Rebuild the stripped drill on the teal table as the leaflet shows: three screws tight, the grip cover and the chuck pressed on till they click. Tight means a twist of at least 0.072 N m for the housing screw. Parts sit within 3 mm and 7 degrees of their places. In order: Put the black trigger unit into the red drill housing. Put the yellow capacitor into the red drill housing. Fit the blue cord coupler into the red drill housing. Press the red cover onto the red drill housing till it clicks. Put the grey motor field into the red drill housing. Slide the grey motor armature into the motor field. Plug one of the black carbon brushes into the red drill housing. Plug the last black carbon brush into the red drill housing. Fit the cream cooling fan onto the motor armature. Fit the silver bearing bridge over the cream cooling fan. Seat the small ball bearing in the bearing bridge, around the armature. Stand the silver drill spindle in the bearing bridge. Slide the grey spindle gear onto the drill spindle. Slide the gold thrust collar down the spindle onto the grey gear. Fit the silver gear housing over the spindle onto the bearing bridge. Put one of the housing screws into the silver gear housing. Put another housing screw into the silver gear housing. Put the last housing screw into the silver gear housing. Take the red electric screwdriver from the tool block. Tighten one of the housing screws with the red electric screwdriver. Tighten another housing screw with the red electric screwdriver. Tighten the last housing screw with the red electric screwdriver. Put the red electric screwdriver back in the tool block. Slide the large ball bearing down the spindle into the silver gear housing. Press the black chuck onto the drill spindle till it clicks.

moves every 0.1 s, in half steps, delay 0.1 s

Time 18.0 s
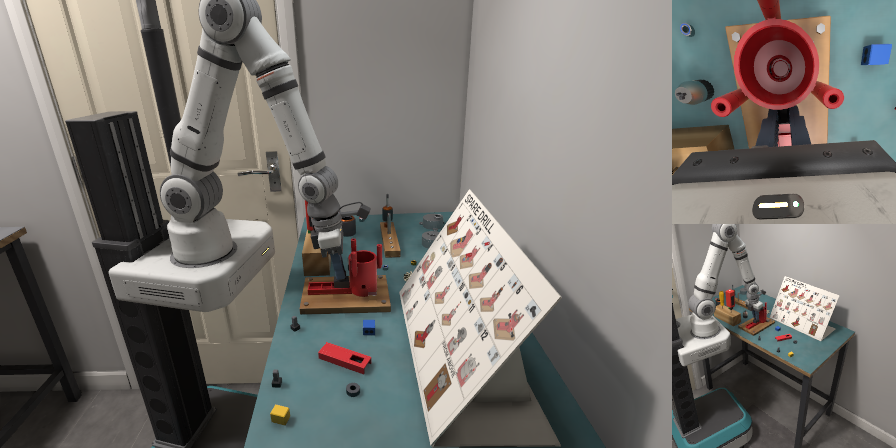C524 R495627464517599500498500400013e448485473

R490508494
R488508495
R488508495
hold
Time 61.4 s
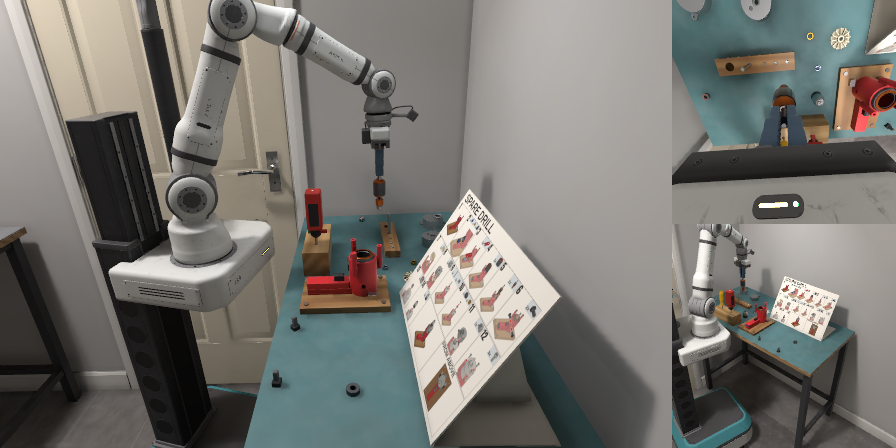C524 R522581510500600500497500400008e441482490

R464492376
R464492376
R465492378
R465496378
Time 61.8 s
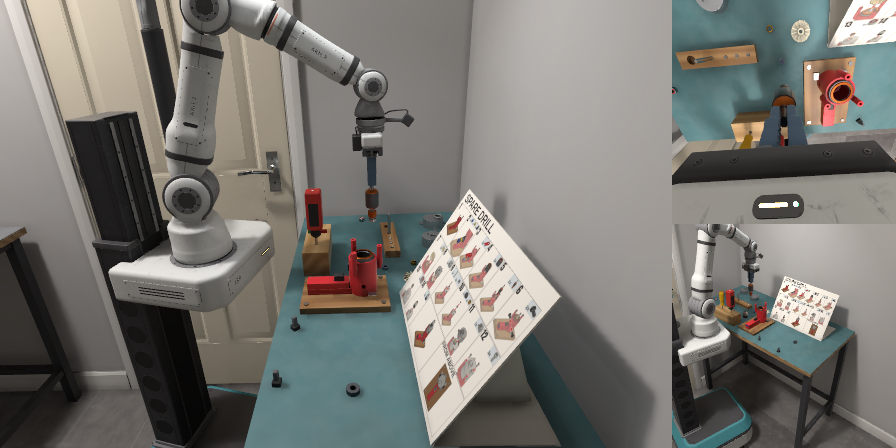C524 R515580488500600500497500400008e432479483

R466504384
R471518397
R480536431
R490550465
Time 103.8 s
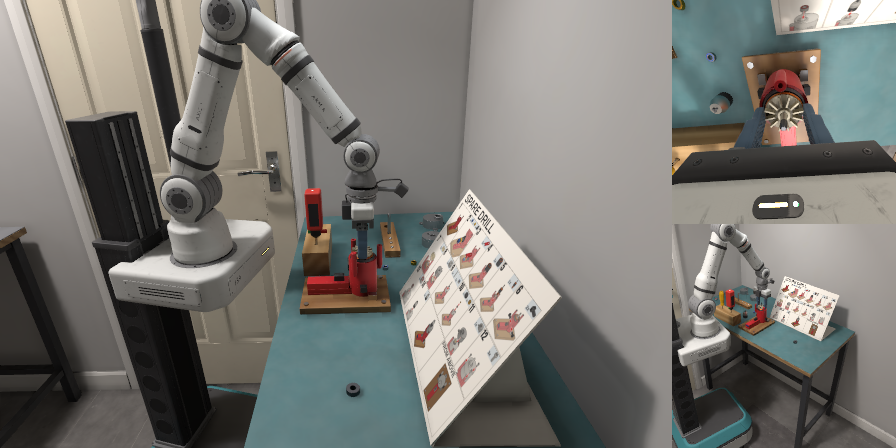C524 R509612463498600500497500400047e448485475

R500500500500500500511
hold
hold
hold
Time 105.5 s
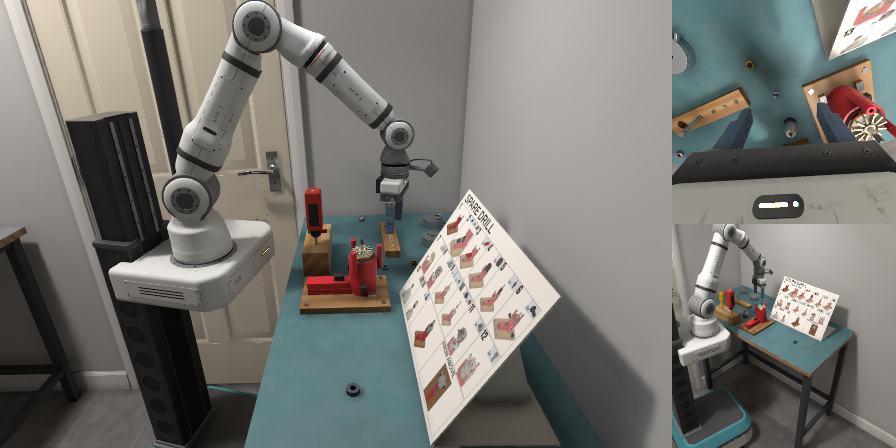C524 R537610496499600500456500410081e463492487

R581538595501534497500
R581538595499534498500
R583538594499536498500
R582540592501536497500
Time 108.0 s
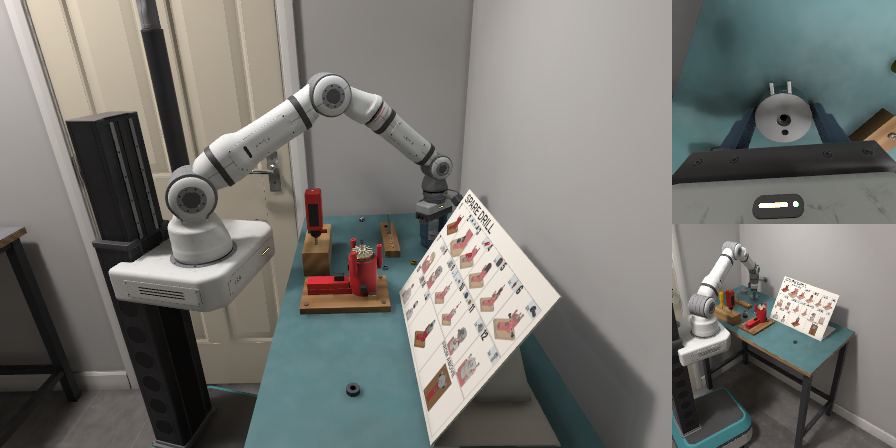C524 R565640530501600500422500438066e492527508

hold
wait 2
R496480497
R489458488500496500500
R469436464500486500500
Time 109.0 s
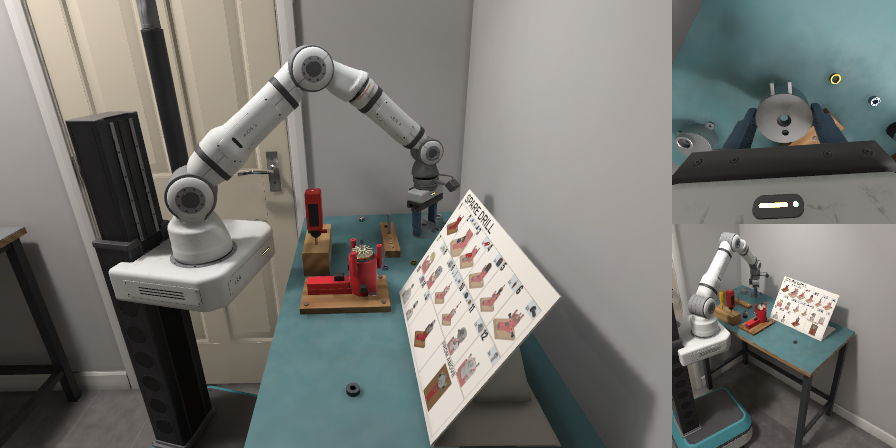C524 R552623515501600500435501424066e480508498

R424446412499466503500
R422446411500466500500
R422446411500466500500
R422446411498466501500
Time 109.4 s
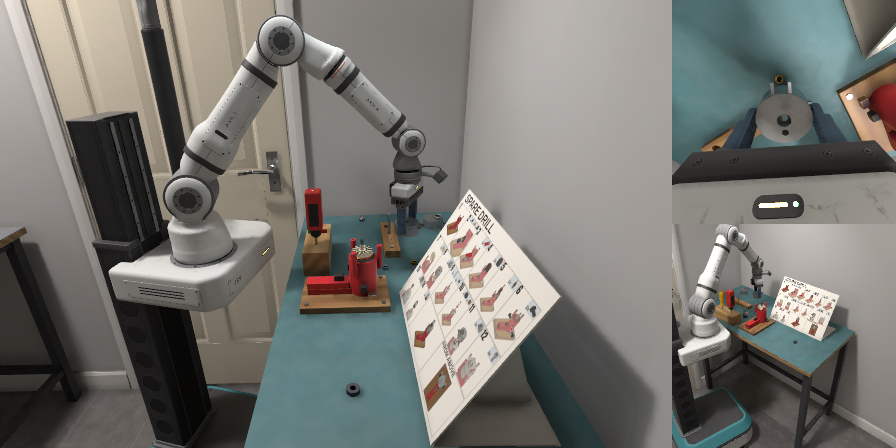C524 R537612496501600501455501411066e465494488

R424446412498466501500
R424446412498466501500
R422446412501466502500
R424452412501466502500
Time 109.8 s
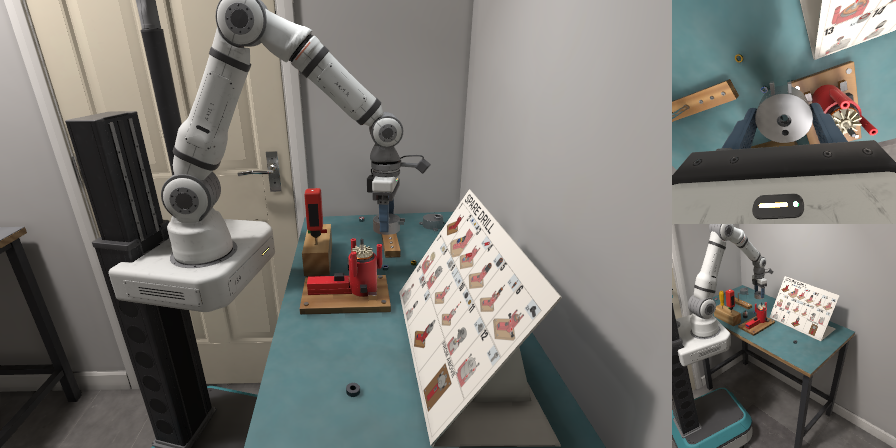C524 R519600476501600501481501402066e448484481

R429462416498468501500
R443486433498476501500
R462512455498484501500
R483532477
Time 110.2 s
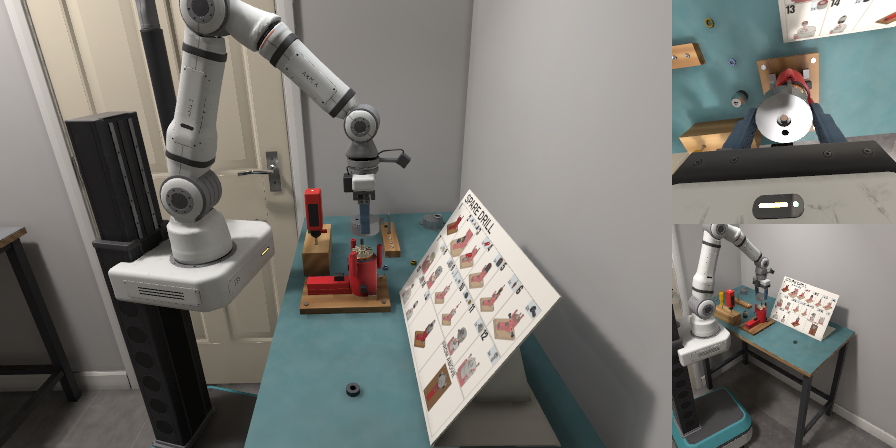C524 R509598465501600501495501400066e438481477

R493536492498496501500
R499522498
hold
hold
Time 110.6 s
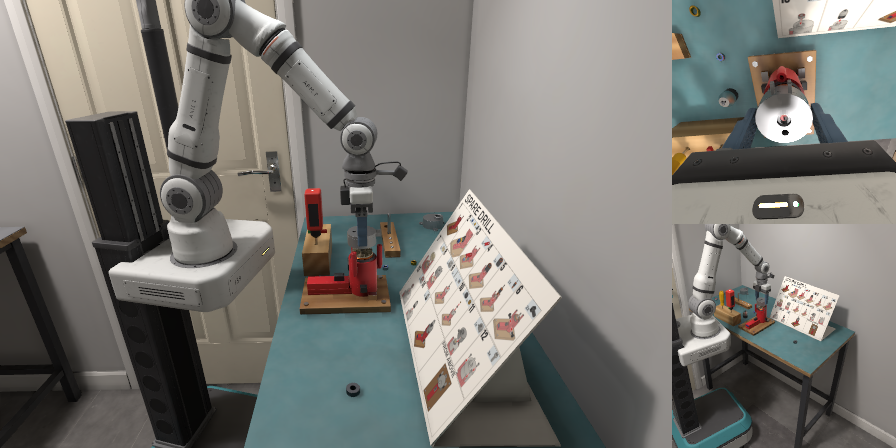C524 R509603463500600500497500400066e441482476

hold
R501502502
R501506502
R500508500
R500508500
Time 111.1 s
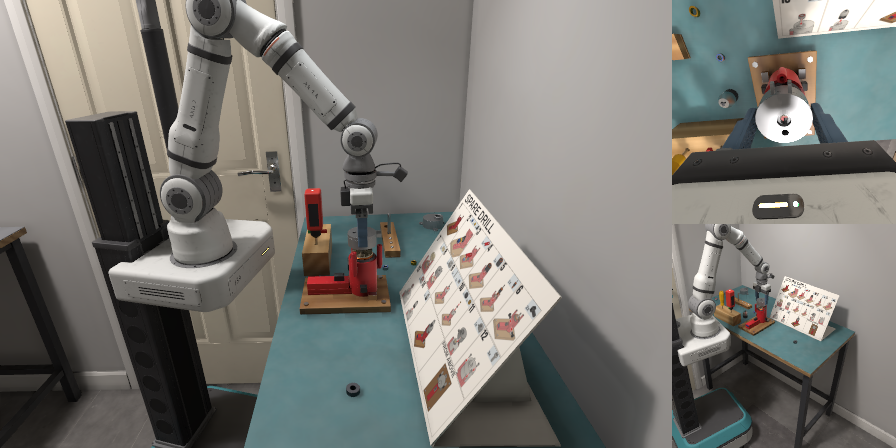C524 R509604464500600500497500400066e442482476

R500506500
R500504500
R500504500
R500504500
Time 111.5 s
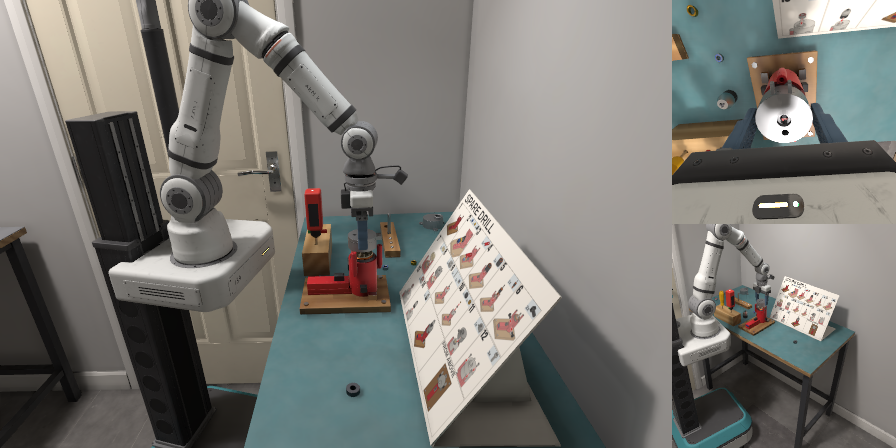C524 R509605464500600500497500400066e443482476

R500504500
hold
R500504500
R500508500
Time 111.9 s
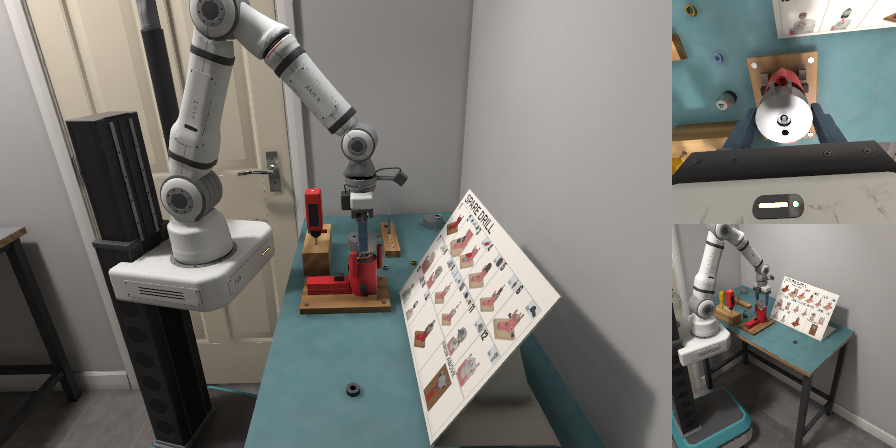C524 R509607464500600500497500400066e444483476

R500512500
R500512500
R500510500
R500510500
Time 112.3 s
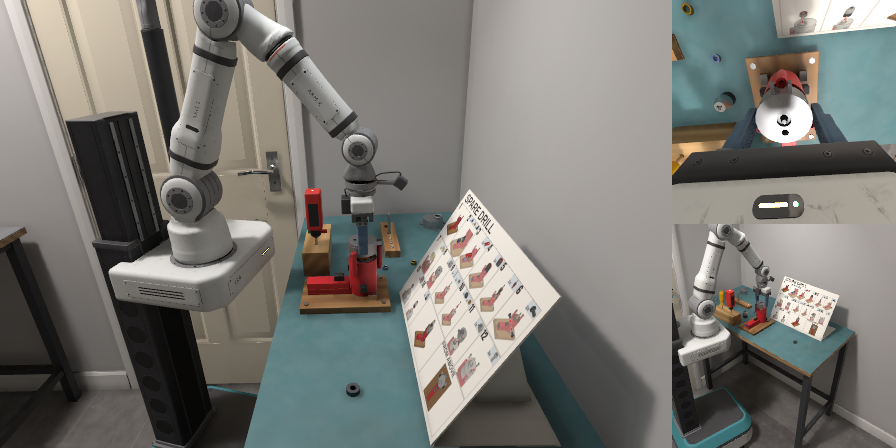C524 R509609464500600500497500400066e445483476

R500510500
R499510498
R499512498
R498512501
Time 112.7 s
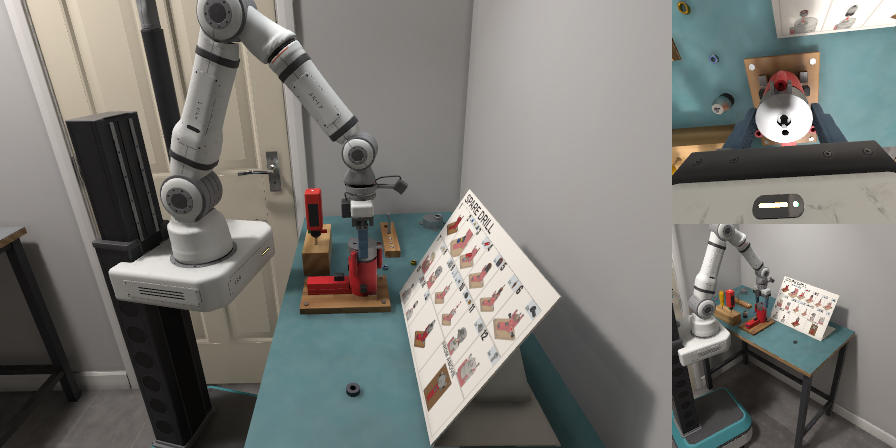C524 R509612463500600500497500400066e447484475

hold
R500502500502500499514
R500502500502500499510
R500502500500500500500
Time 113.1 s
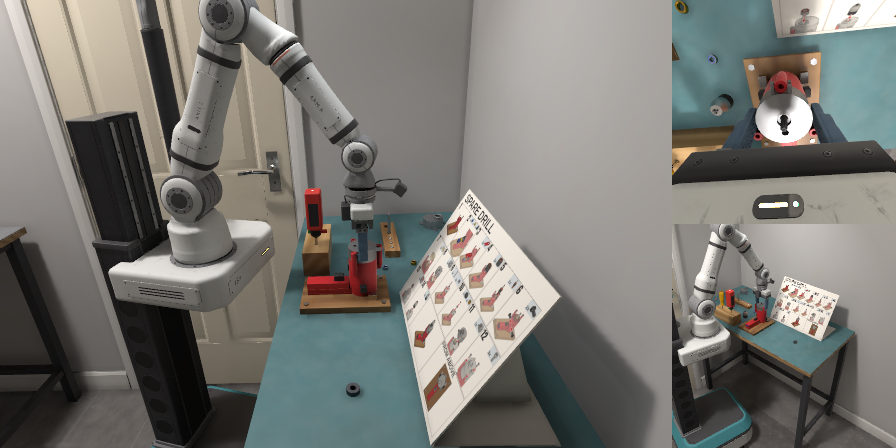C524 R509612463501600501497501400071e448484475

hold
hold
hold
R500484500
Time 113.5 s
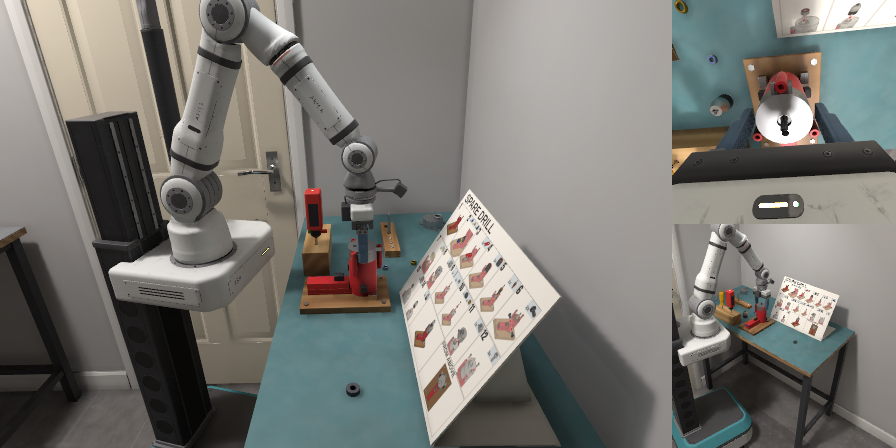C524 R509613464500600500497500400076e448485475

R500468500
R501450502
R504444507
R516450530
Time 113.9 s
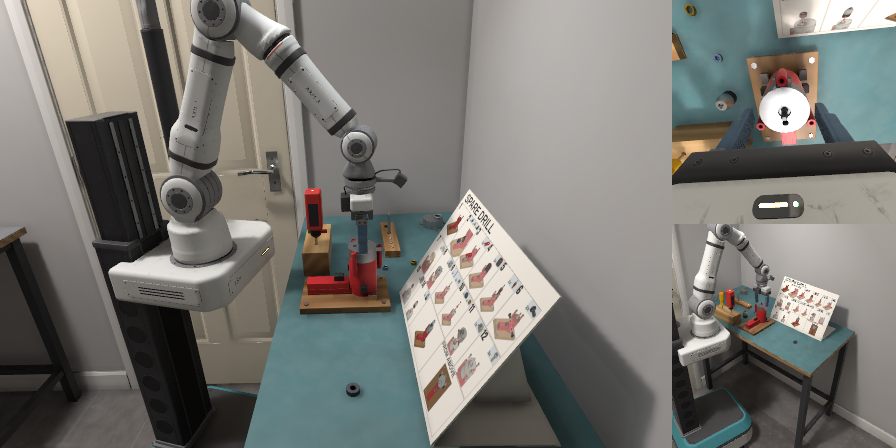C524 R509604464501600500497500400076e442482476

R531464556500500500460
R546486584500500500460
R554506598500500500460
R551534597500500500460
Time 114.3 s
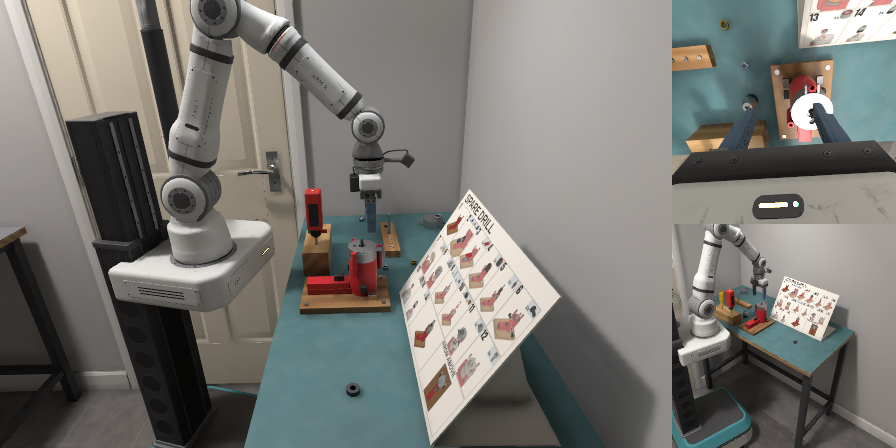C524 R517600479501600500497500400062e445483481

R545562587
R534590566
R522608545
R514614526
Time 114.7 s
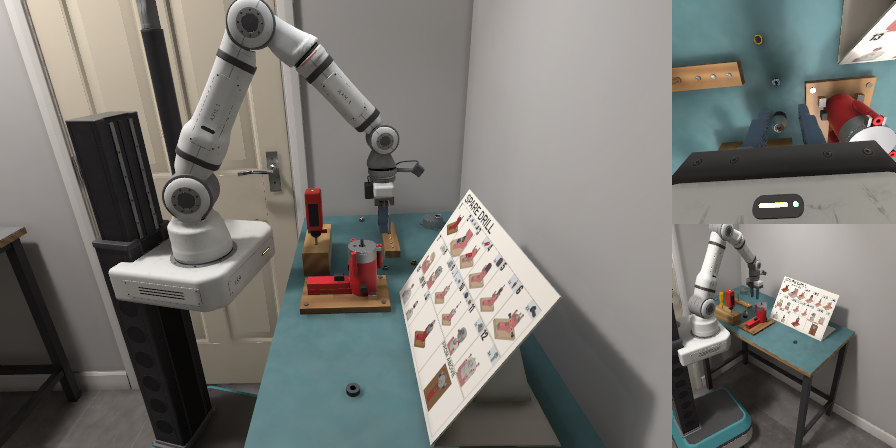C524 R525616494500600499497499400031e460491488

R508610514
R503588505
R499562503
R498530501500500500500
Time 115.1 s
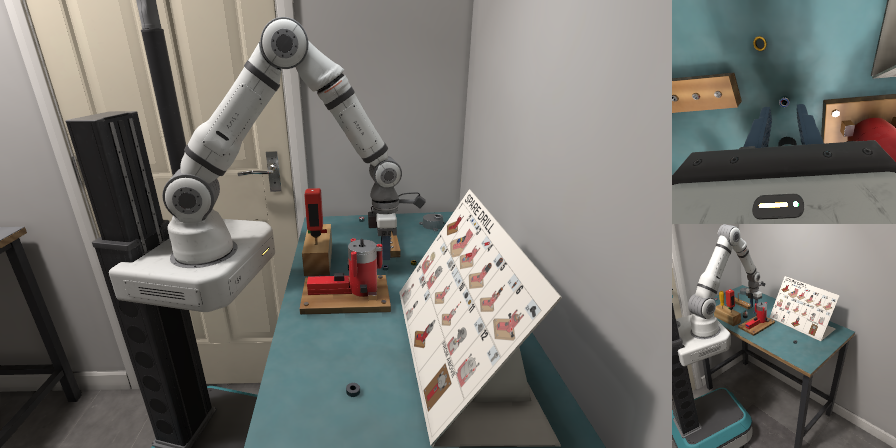C524 R526635496500600500497500400031e473500490

hold
hold
hold
R500500500
R500502500
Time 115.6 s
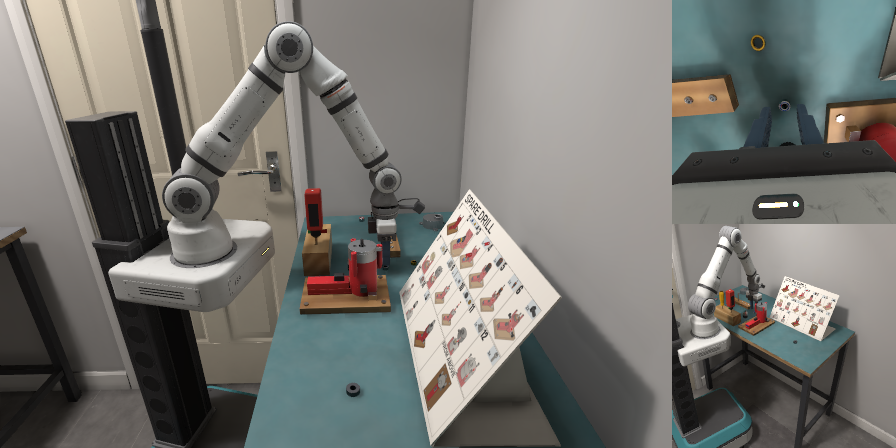C524 R526636496500600500497500400031e474500490

R502512499
R501522497
R501526497
R500520500
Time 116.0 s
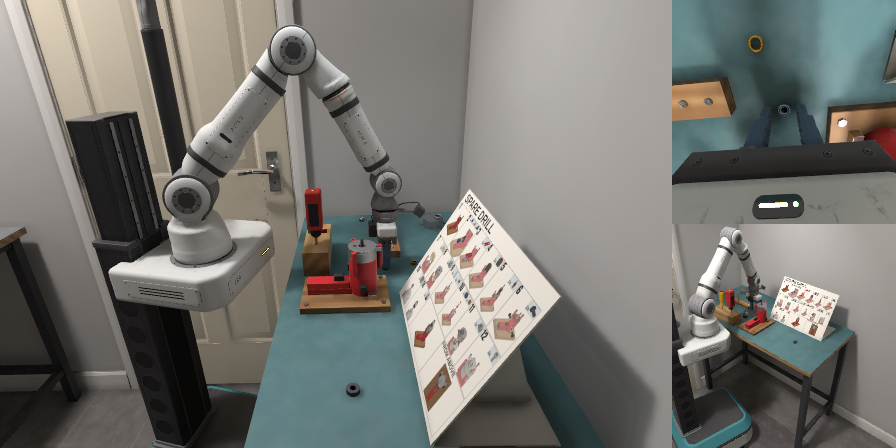C524 R526640495500600500497500400031e476503490

R500512500
hold
hold
R500498500500500500478
hold
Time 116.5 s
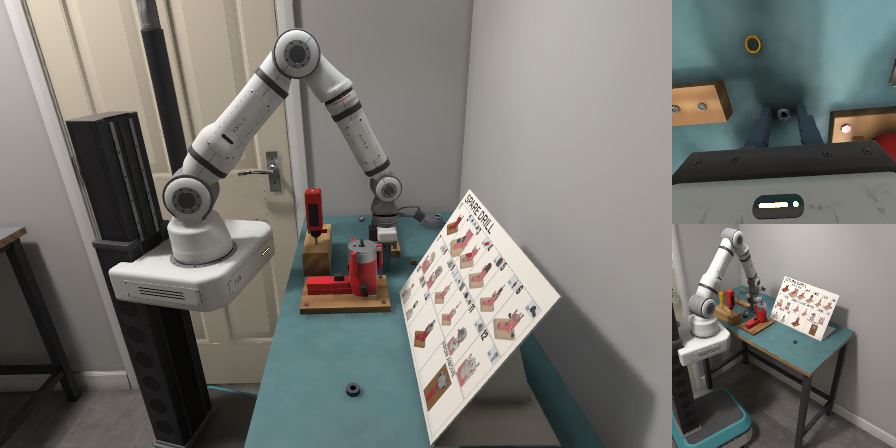C524 R526641495500600500497500400031e477504490

hold
hold
hold
hold
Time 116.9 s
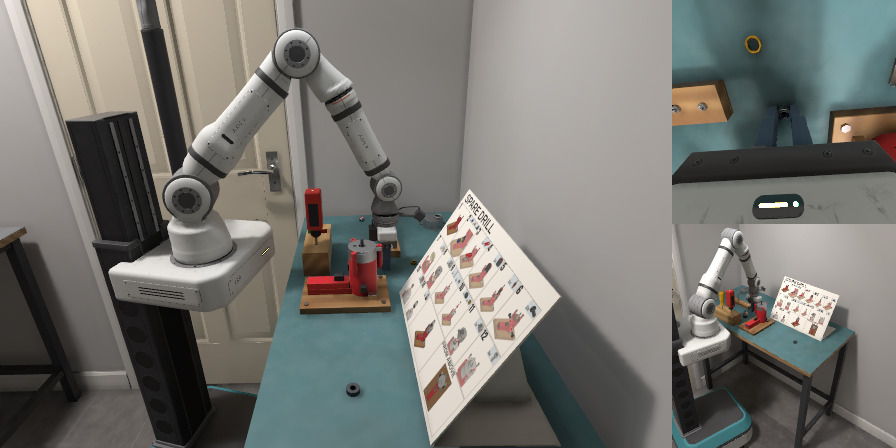C524 R526641495500600500497500400015e477504490

hold
R498500501500500500493
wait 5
R500482500
R499460498
R497428495
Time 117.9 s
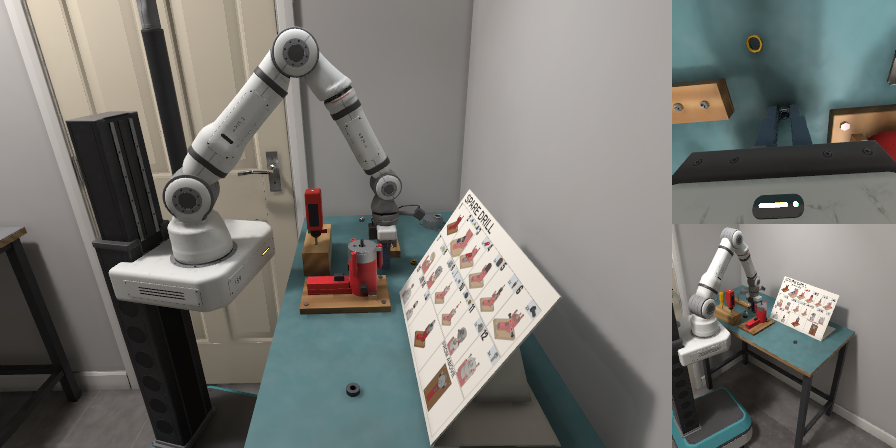C524 R526638495500600500497500400015e475501490

R493406488
R487392475
R479390461
R469400444
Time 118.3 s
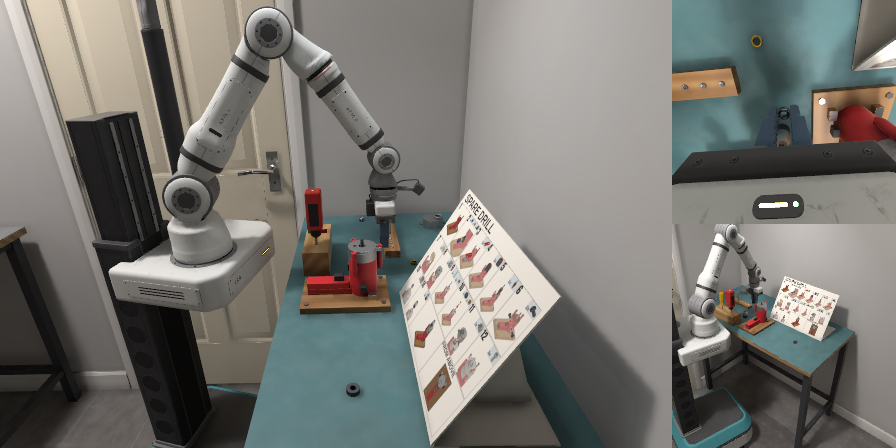C524 R523617491501600500497500400015e460490486

R462412430
R457426417
R454440411
R454458416
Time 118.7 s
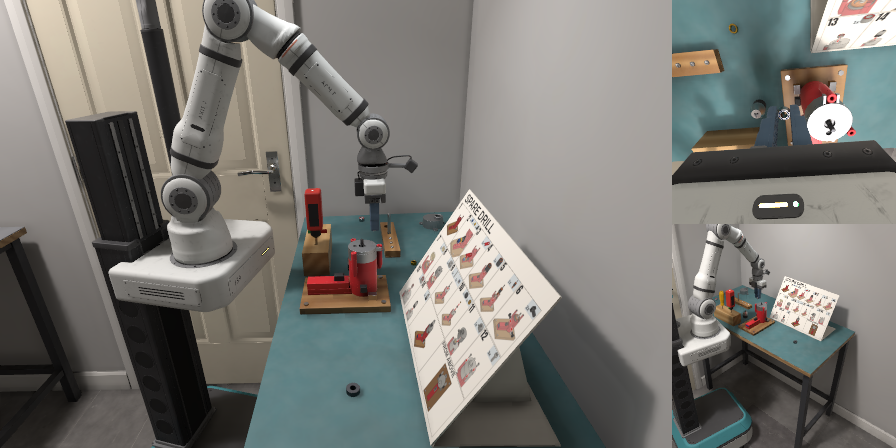C524 R514600472501600500497500400015e444483480

R460478426
R472502449
R486518474
R495518491
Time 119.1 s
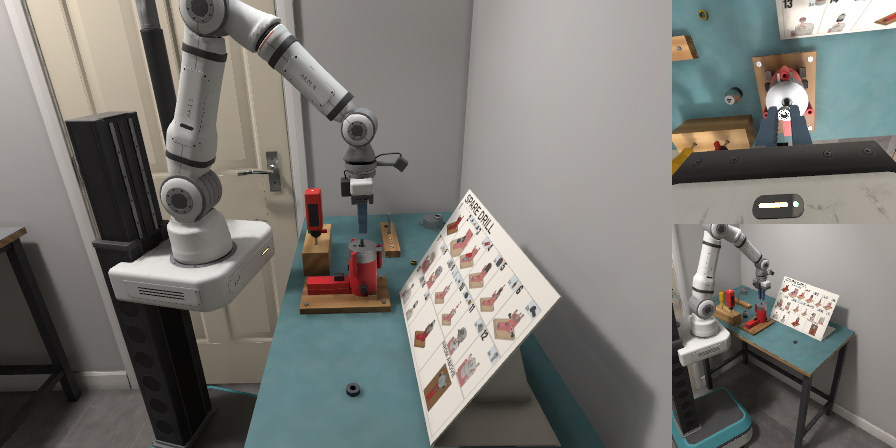C524 R509600464500600500497500400015e439481477

R501508497
hold
hold
hold
R500504500
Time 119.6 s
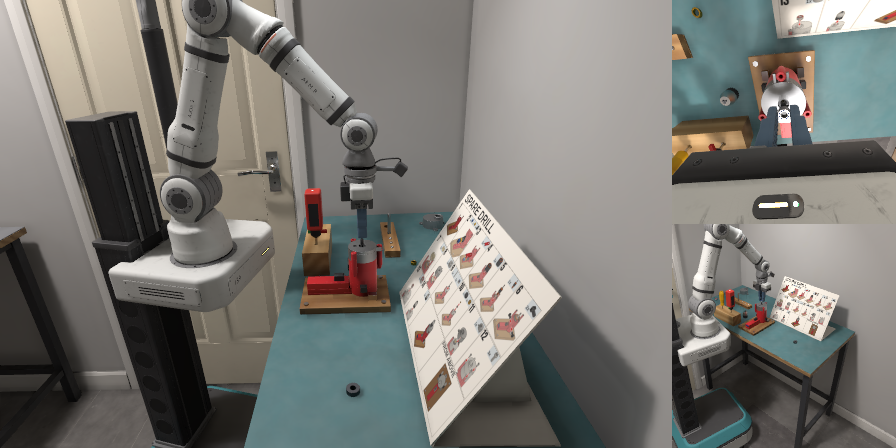C524 R509601463500600500497500400015e440481477

R500508500
R500510500
R500510500
R500512500
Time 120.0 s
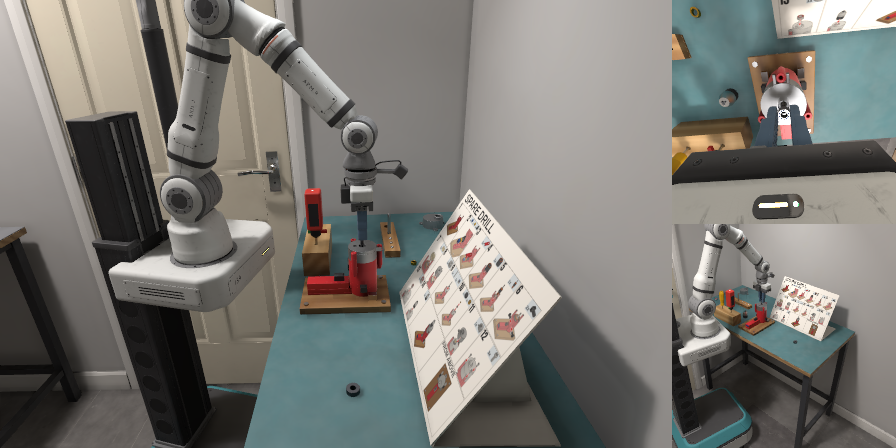C524 R509603463500600500497500400015e441482476

R500512500
R500512500
R498512501
R498512501
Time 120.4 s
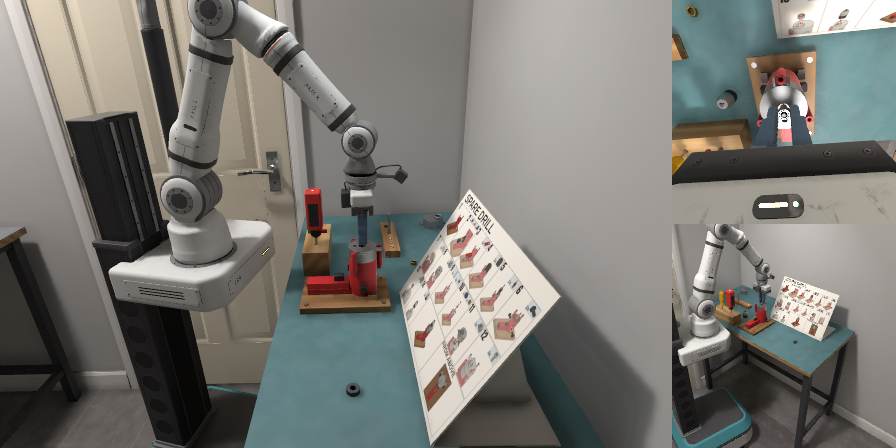C524 R509606463500600500497500400015e443482476

R500512500
R500510500
R500508500
R500502500502500499515
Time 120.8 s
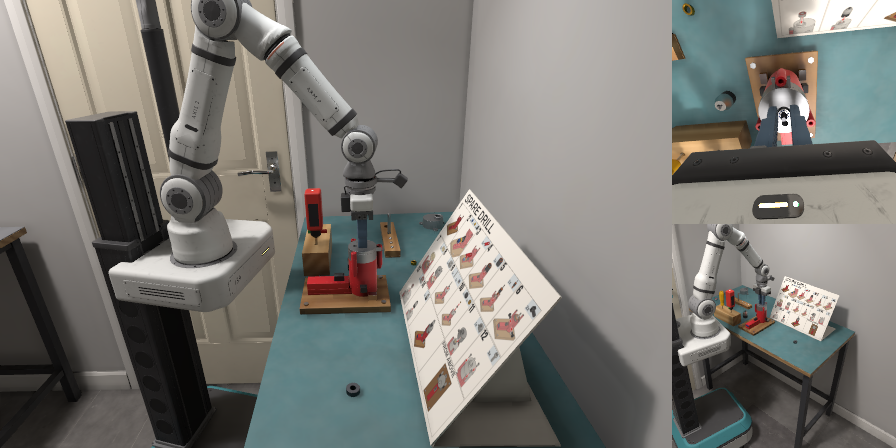C524 R509608463500600500497500400015e444483476

R500500500502500499511
R499500498500500500500
hold
hold
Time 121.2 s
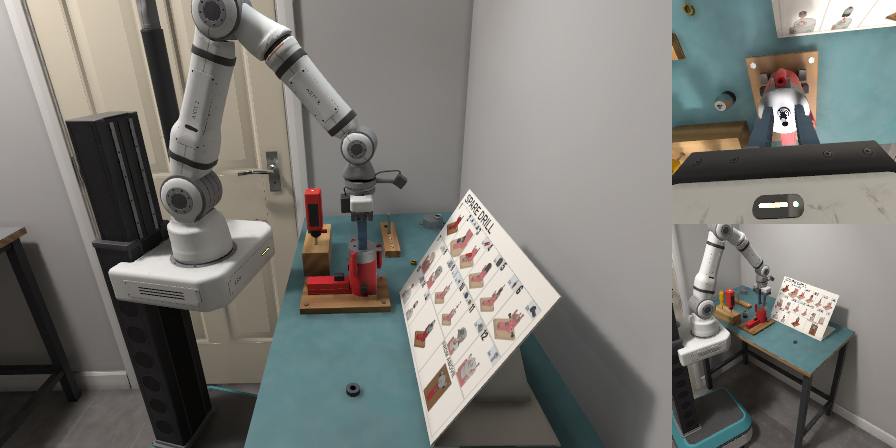C524 R509608463500600500497500400026e444483476

hold
R501484502
R502470504
R506460519
R513464541
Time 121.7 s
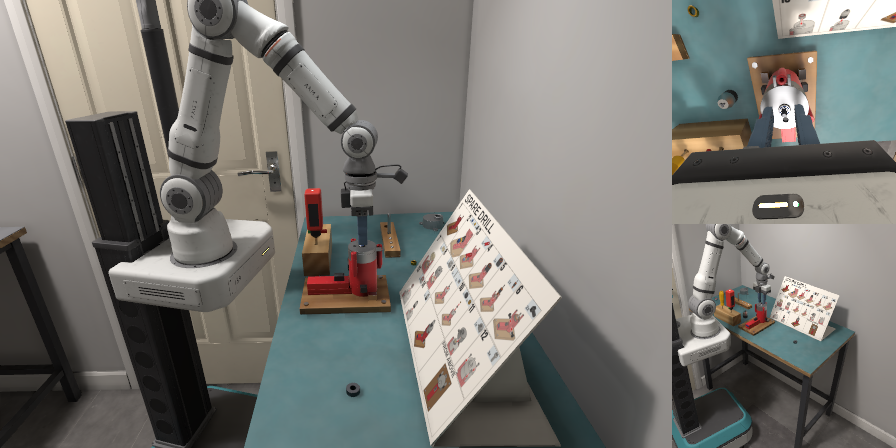C524 R509603465500600500497500400026e441482477

R524478573
R532494601
R537508617
R538514620
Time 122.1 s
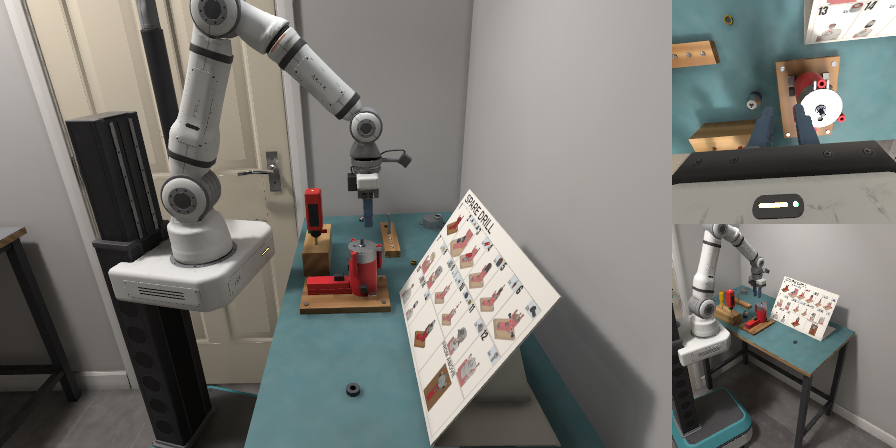C524 R516601486500600499497499400026e444482483

R538518620
R539518622
R539520622
R538518623
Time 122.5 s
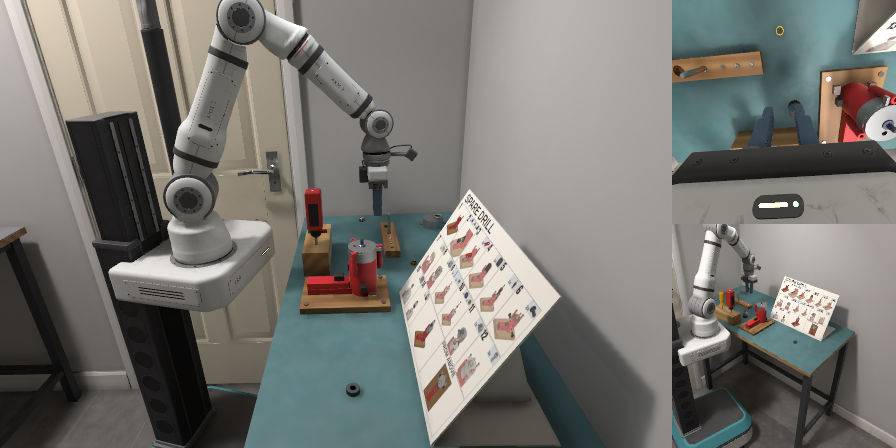C524 R524604511500600499497499400026e452487492

R538518620
R538520620
R537530614
R533538603
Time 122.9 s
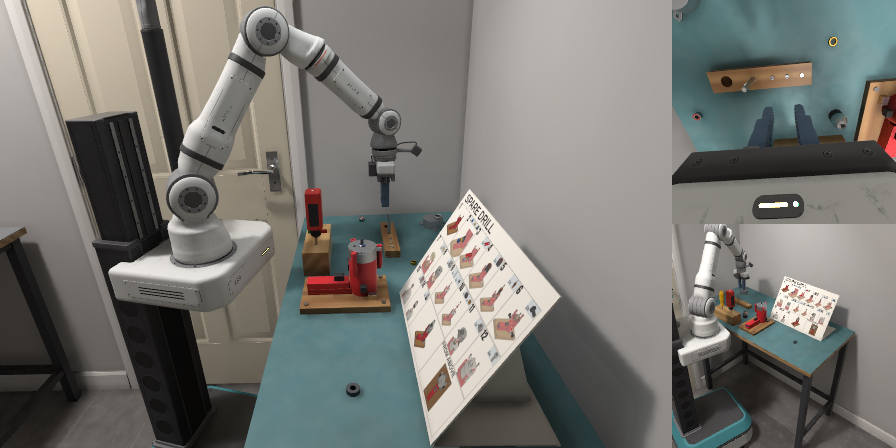C524 R531608532500600499497499400026e462494504

R522544570
R511542537
R504528511
hold
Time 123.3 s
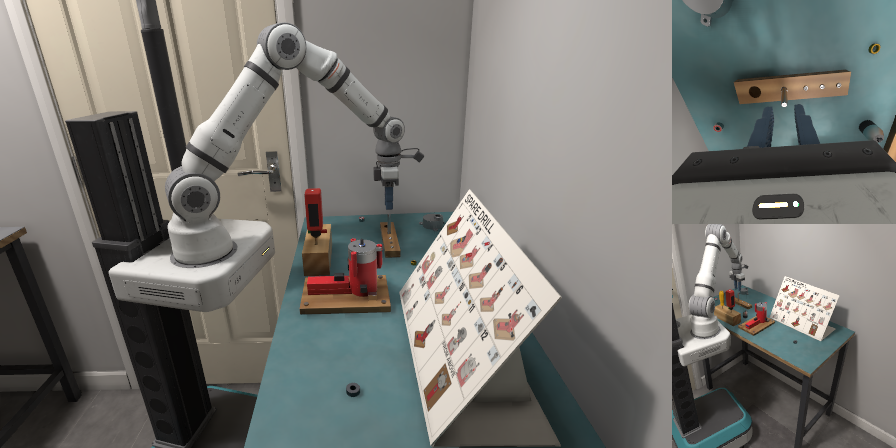C524 R534616542500600500497500400026e467500511

hold
hold
R500500500
R500502500
R501516497
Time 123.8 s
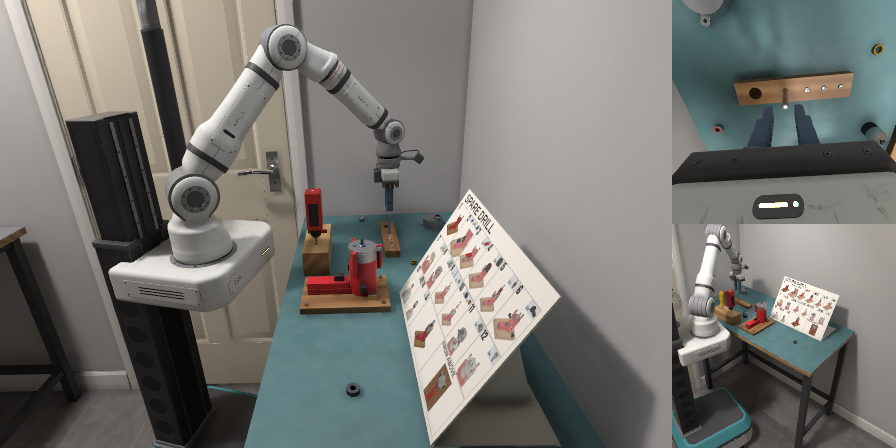C524 R534616542500600500497500400026e468500511

R503534496
R503548496
R500552500
R497542499
